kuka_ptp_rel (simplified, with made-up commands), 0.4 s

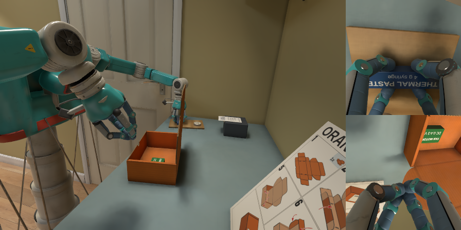R joints 58 64 -46 127 73 -73 19, 442 -175 203, 38 37 -85, 48 70 52, 0, tips 0 -5 122, 9 0 123, 0 6 124, -9 0 124. L joints 45 68 -52 85 79 -80 -10, 471 452 24, -1 0 -100, -83 55 1, 34, tips 0 22 122, 23 0 123, 0 -25 122, -25 0 122. Torso joints 444. Base. Camera 605 -529 373, -16 94 -30, 98 18 2

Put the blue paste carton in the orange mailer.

R: PTP_REL {A1 -0.03, A2 0.00, A3 -0.01, A4 -0.05, A5 0.00, A6 0.04, A7 -0.06}
L: PTP_REL {A1 5.18, A2 4.51, A3 3.63, A4 6.55, A5 4.59, A6 -8.62, A7 3.87}
L: GRIP(18.6)
